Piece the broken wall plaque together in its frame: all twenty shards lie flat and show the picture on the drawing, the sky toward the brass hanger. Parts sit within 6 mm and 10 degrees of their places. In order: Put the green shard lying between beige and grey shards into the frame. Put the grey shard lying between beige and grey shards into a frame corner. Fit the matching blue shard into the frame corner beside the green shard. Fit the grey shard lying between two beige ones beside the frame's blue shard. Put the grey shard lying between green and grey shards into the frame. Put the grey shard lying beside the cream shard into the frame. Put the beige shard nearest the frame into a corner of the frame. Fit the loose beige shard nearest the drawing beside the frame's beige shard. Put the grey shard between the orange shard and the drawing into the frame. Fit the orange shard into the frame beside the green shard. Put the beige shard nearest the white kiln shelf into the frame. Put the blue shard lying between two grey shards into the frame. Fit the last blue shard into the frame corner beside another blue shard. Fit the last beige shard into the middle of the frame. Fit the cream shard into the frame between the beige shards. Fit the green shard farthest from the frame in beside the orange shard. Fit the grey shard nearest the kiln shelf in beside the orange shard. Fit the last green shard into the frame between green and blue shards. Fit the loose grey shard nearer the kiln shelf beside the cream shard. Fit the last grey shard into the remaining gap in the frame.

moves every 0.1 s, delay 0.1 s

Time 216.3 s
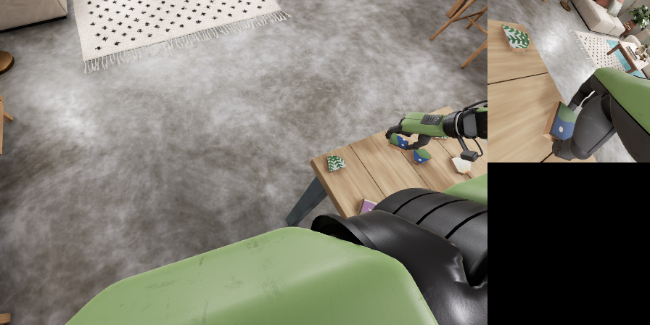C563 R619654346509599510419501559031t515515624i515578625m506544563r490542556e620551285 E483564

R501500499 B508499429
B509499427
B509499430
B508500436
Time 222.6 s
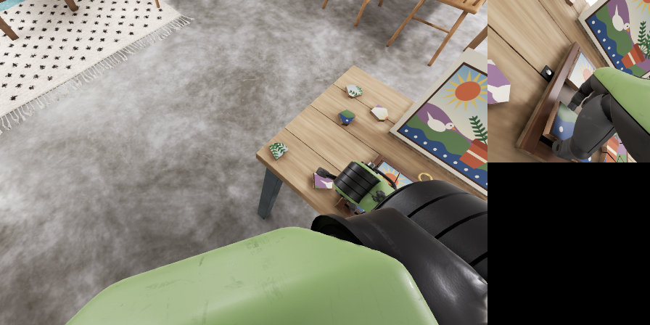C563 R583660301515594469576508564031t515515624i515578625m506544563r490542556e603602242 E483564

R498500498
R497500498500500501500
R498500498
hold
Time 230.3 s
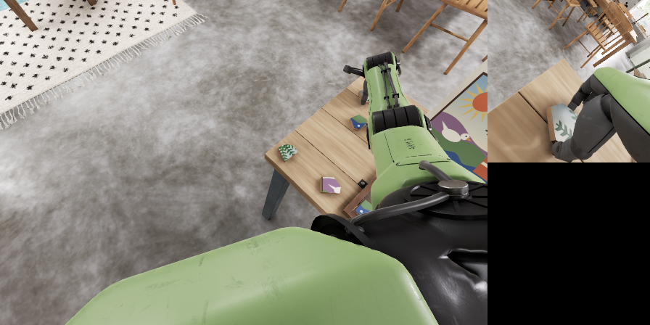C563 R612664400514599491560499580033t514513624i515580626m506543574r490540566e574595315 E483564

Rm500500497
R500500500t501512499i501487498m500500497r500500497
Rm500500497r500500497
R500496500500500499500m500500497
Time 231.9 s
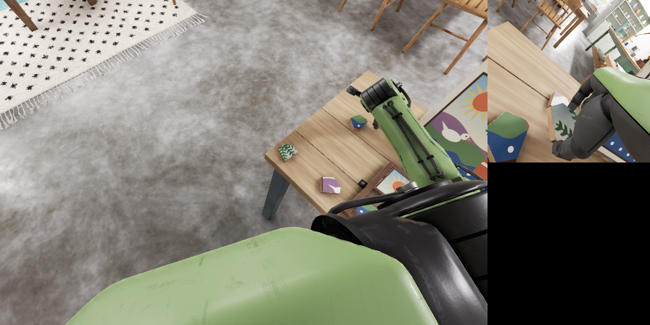C563 R613654363524597494581483556033t515514624i515579626m506545562r490543556e596604281 E483564

R489499434502508496500
R489501436502507497500
R489502438501506499500
R490502446501505500500
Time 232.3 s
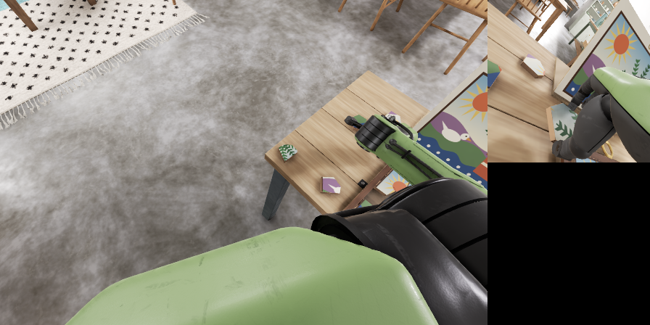C563 R609653336528596495586477547033t515514624i515579626m506545562r490543556e608596264 E483564

R492503456500504500500
R494503468499503501500
R495502479499502501500
R497501490
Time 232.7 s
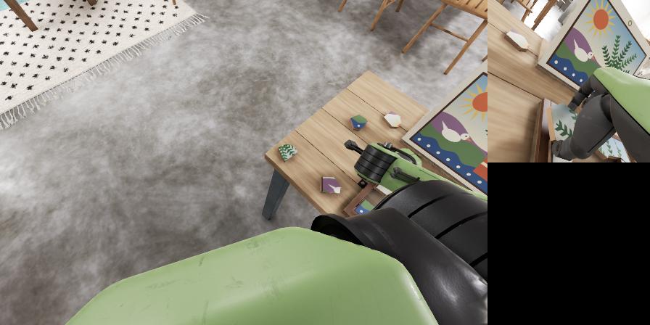C563 R606654319527596495588477542033t515514624i515579626m506545562r490543556e614589255 E483564

hold
R500501500
hold
hold
hold
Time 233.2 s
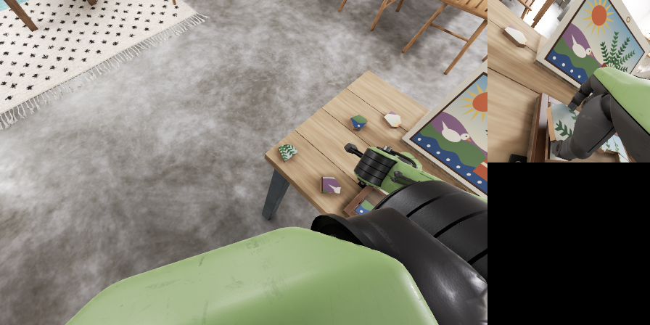C563 R606654317527596494588478542033t515514624i515579626m506545562r490543556e614588254 E483564

R499500501
hold
hold
hold
Rt500512498 B496500496
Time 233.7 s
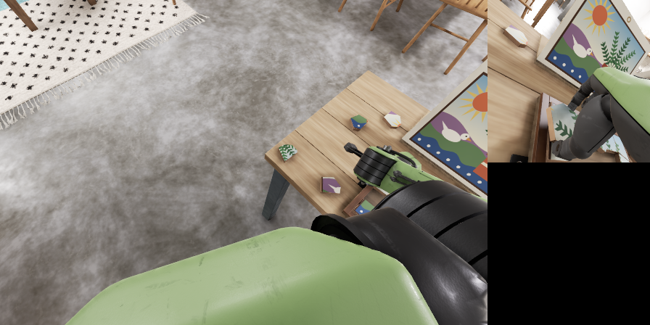C563 R605654317527596494588478542033t515514624i515579626m506545562r490543556e614589254 E483564

B484500486
B469501474
B462501468
B467501472
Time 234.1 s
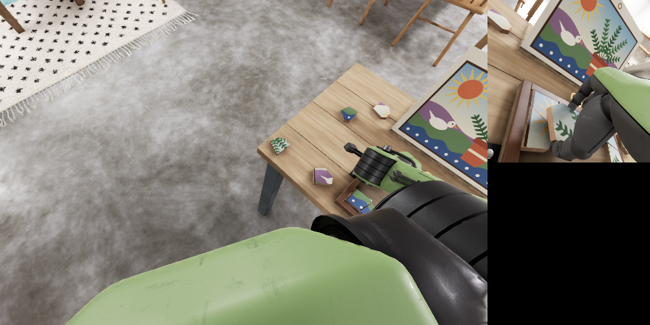C563 R605655317527596494588478542033t514514624i515579626m506545562r490543556e614589254 E483564

B482500485
hold
hold
hold
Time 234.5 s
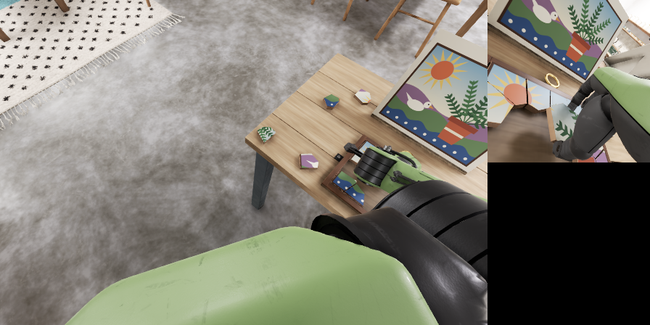C564 R606654317527596494588478542033t514514624i515579626m506545562r490543556e614589253 E483564

hold
hold
hold
hold
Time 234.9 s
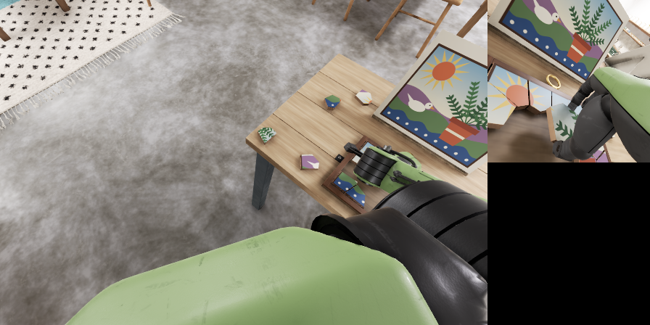C563 R605654318527596494588478542033t514514624i515579626m506545562r490543556e613589255 E483564

hold
hold
R502503497500501500500
R503506496500502501500
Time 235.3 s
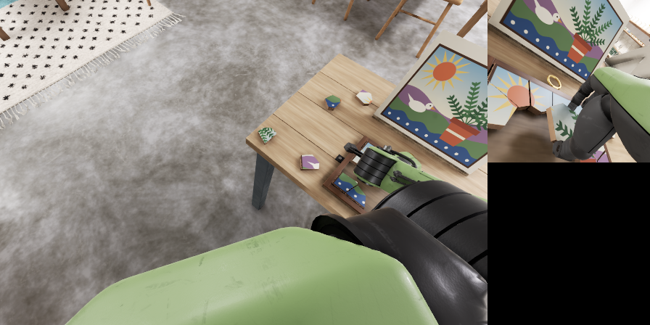C563 R605654317527596494588478542033t514514624i515579626m506545562r490543556e614589254 E483564

R502507497
R500506499500501501500
R500505500500500501500
R500505500500500501500
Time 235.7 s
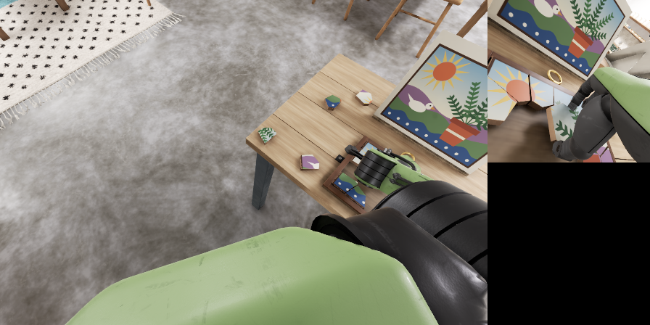C563 R606657316525597494589479540033t514514624i515579626m506545562r490543556e613590253 E483564

R500505500500500501500
R500505500500500501500
R500503500
hold
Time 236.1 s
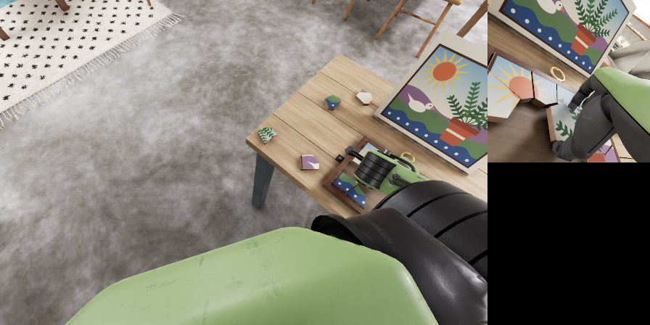C563 R606660316524597493589481540033t514514624i515579626m506545562r490543556e612591252 E483564

R500500501
R500500502
hold
hold
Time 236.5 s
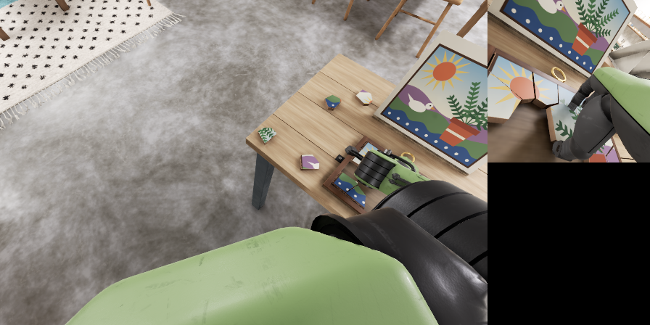C563 R606660317524597494589481540033t514514624i515579626m506545562r490543556e612591252 E483564

hold
hold
hold
R500499500
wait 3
R500500501
R500501502
hold
R500501500t500509499i501491499
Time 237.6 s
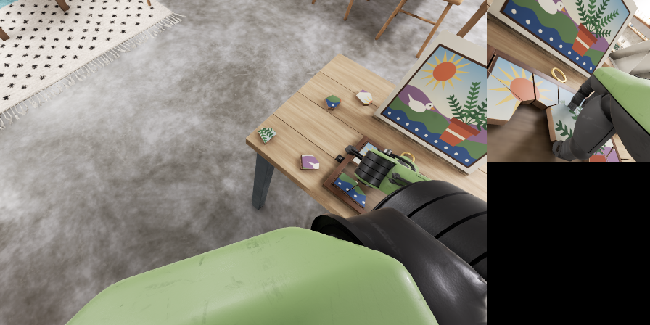C563 R607660317524597494589481540033t514514624i515579626m506545562r490543556e612591253 E483564

Rt500503500i500497500
Rt500499500i500501500
Rt500498500i500502500
Rt500496500i500503500
Rt500495500
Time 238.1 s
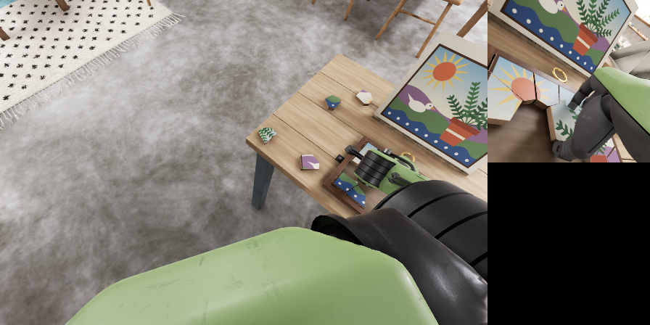C563 R607660317523597493590481540034t514514624i515582626m506545562r490543556e612592253 E483564

hold
Rt500494500i500501500
Rt500494500
Rt500493500
hold
Rt501493500
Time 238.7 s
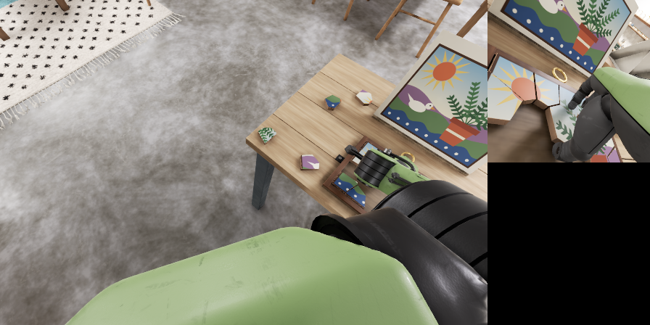C563 R607660317523597493590481540038t514512624i515584626m506545562r490543556e612592253 E483564

Rt501493500
hold
Rt501493501
Rt501492501
R500497500
R500494500500500499500t502491500
R501490501500498497500
R502489501499497497500t500503500m500499504r500499504
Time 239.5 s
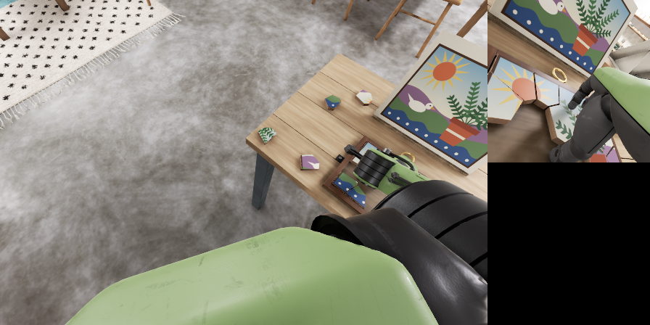C563 R606659317524597493589480541046t515504625i515584626m506545562r490543556e613590253 E483564

R505492500498498497500t500506500m500498507r500499505
R510497499498500496500t500507500m500499508r500499506
R519499499498502494500m500500507r500499505
R526499498497503493500m500500505r500499505
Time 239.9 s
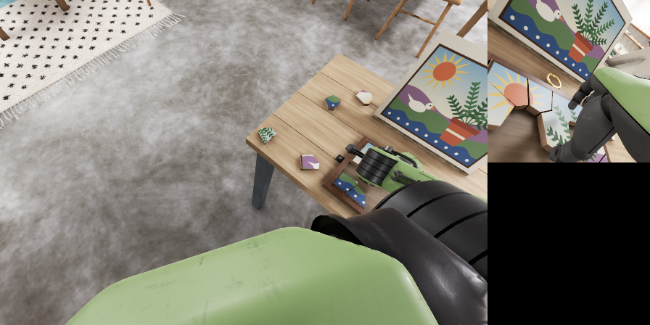C563 R609656317529595492587477543040t515508625i515584626m506543569r490542560e614589254 E483564

R529498498497504492500r500499504
R528498498497504492500
R522498498498503494500
R515499498499502496500
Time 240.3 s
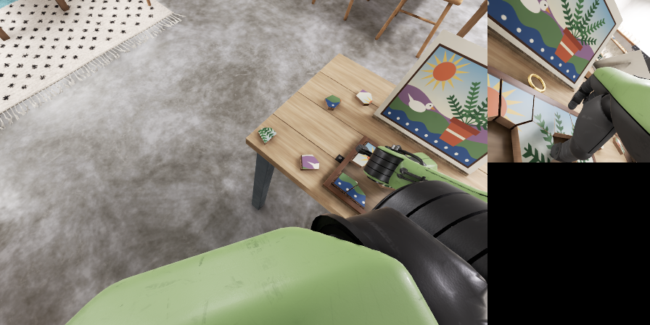C563 R620656316538591486587470540038t515510624i515584626m506543574r490540566e615586256 E483564

R508502499
R503505499500501501500
R501506499501501502500
R500506500501501502500
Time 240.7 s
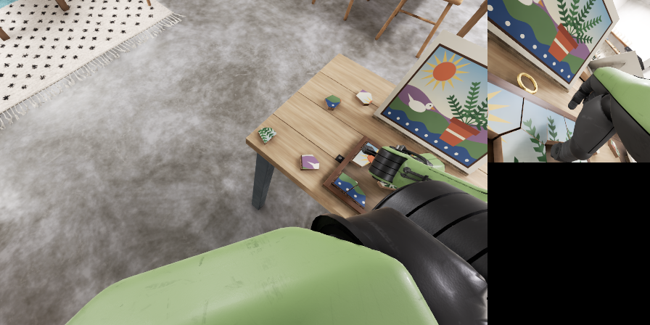C563 R624656316540590485587468538038t515510624i515584626m506543574r490540566e616585257 E483564

R499504501501501501500
R498501502501500501500
R497500502501500501500
R497500502501500501500
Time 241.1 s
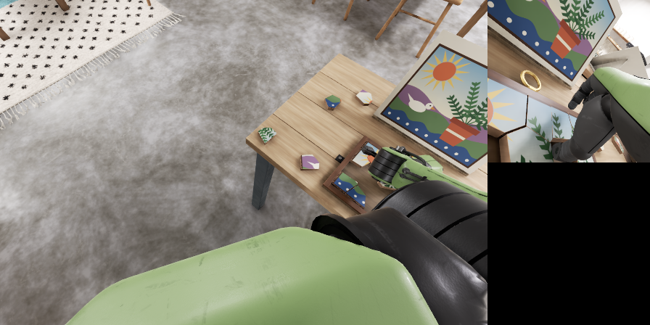C563 R624658316539591486588469537038t515510624i515584626m506543574r490540566e615587256 E483564

hold
hold
hold
R499494502500500499500
R498489506500499498500
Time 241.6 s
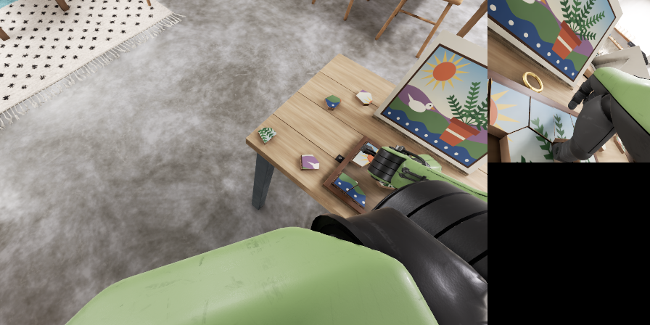C563 R623658317538592486588469536038t515511624i515584626m506543574r490540566e615587256 E483564

R496487517
R494489530499498500500t500498500i500501500
R492489545498497503500
R489488555497497505500
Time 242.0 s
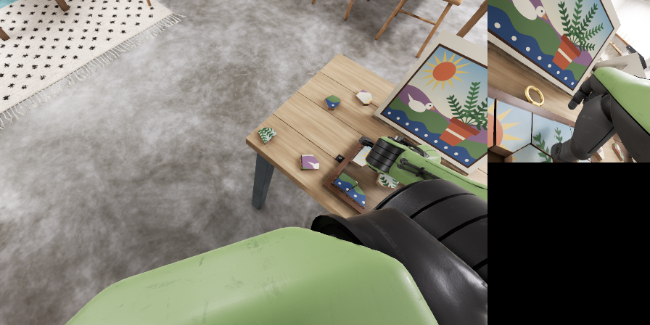C563 R621653326539591486587469539039t515510624i515584626m506543574r490540566e612591262 E483564

R487487561497496507500
R486486563497495508500
R485485564498493509500
R485485564499492510500
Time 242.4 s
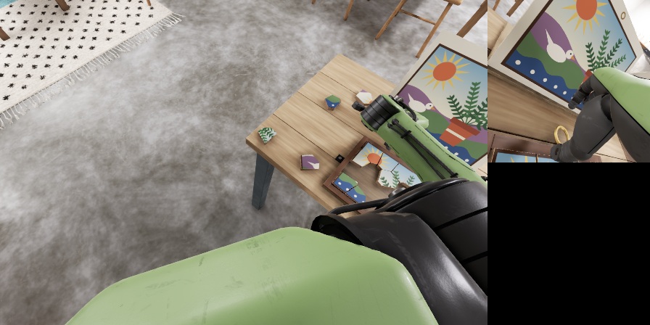C563 R617649348531594484587478544040t515509624i515584626m506543574r490540566e604600274 E483564

R485485563499490510500
R486484564499489509500
R487483562500487508500
R489482560501487507500
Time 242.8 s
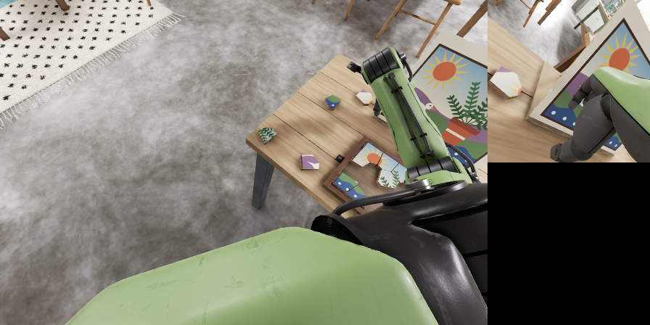C563 R610642374520597485583492555040t515509624i515584626m506543574r490540566e590603294 E483564

R493483553501487506500
R497486544501488504500
R500491531501491502500
R502494519501494501500
